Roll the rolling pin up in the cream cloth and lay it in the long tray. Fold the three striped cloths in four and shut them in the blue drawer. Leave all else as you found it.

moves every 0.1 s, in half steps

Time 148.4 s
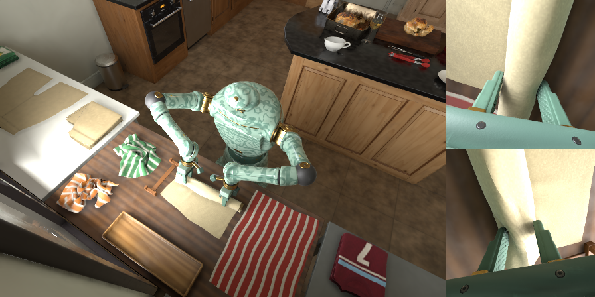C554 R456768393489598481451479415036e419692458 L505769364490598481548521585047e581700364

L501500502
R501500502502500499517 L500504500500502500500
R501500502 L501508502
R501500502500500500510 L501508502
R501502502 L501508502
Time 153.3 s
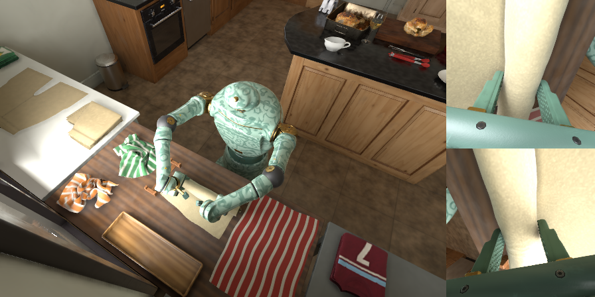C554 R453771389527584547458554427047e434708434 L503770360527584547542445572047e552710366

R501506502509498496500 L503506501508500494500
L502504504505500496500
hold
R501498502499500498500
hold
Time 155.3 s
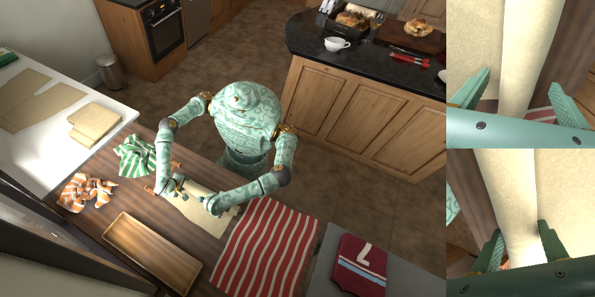C554 R453772389529582549459557429047e436710432 L503768359520591535545459580082e560705365

L497496499471500518500
L500498500471500518500
L501502502472500516500
L502502504472500516500
L502502504470500516503
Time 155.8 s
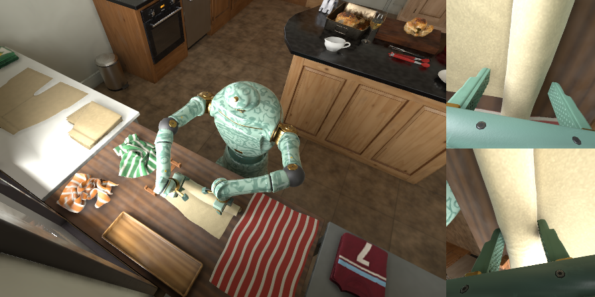C554 R453772389529582549459557429047e436710432 L502768358504600506548492587082e572702363

L502504504471500518500
L499504503471500518497
L498504501472500516500
L498504501472500516494e518488505
L499504498470500516500
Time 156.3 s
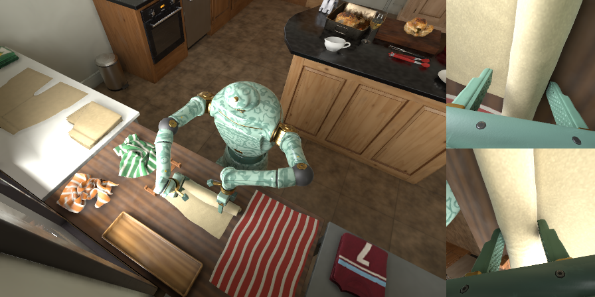C554 R453772389529582549459557429047e436710432 L502770358489597480547523585076e579700363

L499502498472500516494
L497504499485500510500
L498506496495500503490
L498506496
L500504500500500500484
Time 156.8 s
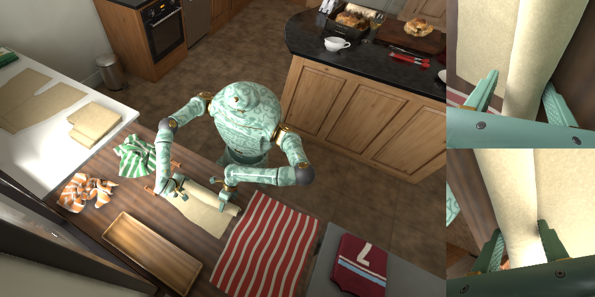C554 R453772389529582549458557429047e435710432 L502772357482593467545537581060e581700364

L502502504
L502502504
L502500504
L501498502500502500495
hold
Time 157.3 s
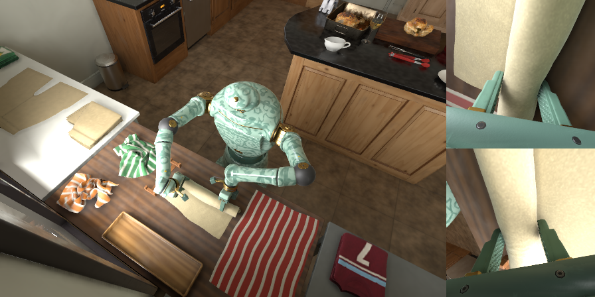C554 R453772389529582549458557429047e435710432 L502772358482593467545537581047e581700363

L501500502500500500490
hold
L501498502
hold
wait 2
R503496505 L503498505 B502500500
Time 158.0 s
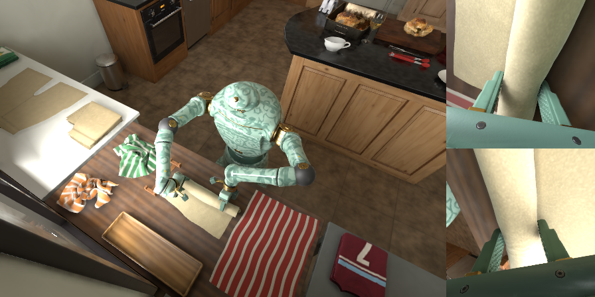C554 R453772389529582549458557429047e435710432 L502772358482593468545537582047e581700363

R504496509 L504498509 B504500500
R506498513 L505500511 B506500500
R508498516 L507500514 B508500500
R511496519 L509498518498502501500 B510500501
R512498521 L510498520 B511500501
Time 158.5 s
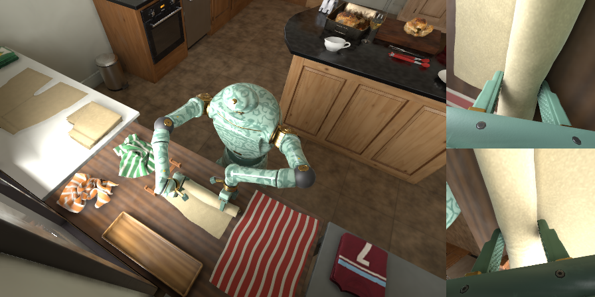C554 R453772389528582549458557429047e431708432 L502772358482593467544538581047e580700361

R513498523 L513498523 B512500500
R515496526 L513498527 B514500500
R514496529 L513498527 B515500501
R516498528 L513498527 B515499501
R516498530 L516498530500502500500 B516499501
